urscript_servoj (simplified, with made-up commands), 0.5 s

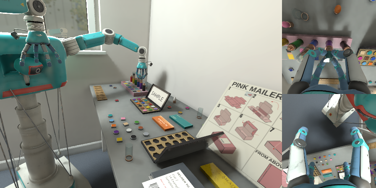R joints 111 26 -63 105 113 -96 16, 288 26 307, 0 0 -100, 0 100 0, 126, tips 0 -73 123, 72 0 123, 0 72 123, -72 0 123. L joints 100 110 -128 73 -63 68 -11, 288 735 131, 0 -1 -100, 94 33 0, 20, tips 0 17 121, 16 0 122, 0 -16 122, -17 0 122. Torso joints 387. Base. Camera 1032 -212 402, -58 74 -33, 78 63 4
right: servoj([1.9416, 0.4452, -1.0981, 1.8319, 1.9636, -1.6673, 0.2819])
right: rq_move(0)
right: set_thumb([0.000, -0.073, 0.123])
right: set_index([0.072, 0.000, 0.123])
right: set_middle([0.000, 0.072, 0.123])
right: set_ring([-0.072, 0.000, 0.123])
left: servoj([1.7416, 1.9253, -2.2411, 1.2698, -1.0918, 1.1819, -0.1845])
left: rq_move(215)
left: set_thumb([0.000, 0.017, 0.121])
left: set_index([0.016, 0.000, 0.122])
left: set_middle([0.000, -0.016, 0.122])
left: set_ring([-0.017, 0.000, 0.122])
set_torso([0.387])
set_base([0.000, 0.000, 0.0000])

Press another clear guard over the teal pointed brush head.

left: servoj([1.7344, 1.9226, -2.2456, 1.2727, -1.0857, 1.1698, -0.1856])
left: rq_move(202)
left: set_thumb([0.000, 0.021, 0.122])
left: set_index([0.020, 0.000, 0.122])
left: set_middle([0.000, -0.020, 0.122])
left: set_ring([-0.021, 0.000, 0.122])
set_base([0.000, 0.000, -0.0003])
